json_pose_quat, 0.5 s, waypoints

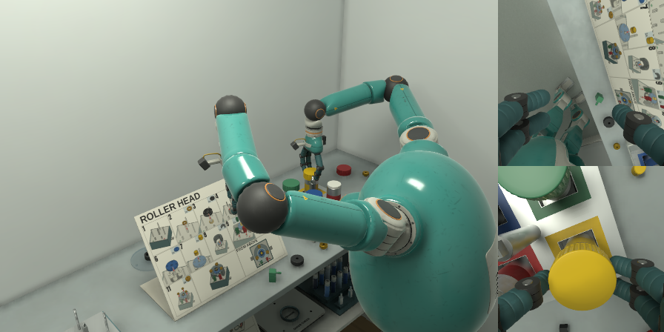R 401 -299 139, 2 1 -100, 78 -63 1, 49, tips 0 -33 145, 12 33 146, -12 33 146. L 376 266 341, 0 1 -100, 72 -69 0, 56, tips 0 37 145, 12 -36 146, -12 -36 146. Base. Camera -179 1151 979, 44 -77 -46, -88 -48 -4
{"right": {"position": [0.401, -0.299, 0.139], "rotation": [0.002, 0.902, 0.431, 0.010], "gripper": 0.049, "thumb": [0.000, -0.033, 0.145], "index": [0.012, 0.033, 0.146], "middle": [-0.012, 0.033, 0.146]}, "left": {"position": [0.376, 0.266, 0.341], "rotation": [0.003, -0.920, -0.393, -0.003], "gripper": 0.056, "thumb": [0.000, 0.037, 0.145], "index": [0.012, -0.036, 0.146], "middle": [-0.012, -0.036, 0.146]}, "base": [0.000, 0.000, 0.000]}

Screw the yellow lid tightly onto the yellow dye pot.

{"right": {"position": [0.402, -0.298, 0.137], "rotation": [0.008, 0.992, -0.125, 0.009], "gripper": 0.034, "thumb": [0.000, -0.014, 0.140], "index": [0.012, 0.017, 0.143], "middle": [-0.012, 0.017, 0.143]}, "left": {"gripper": 0.057, "thumb": [0.000, 0.038, 0.145]}}
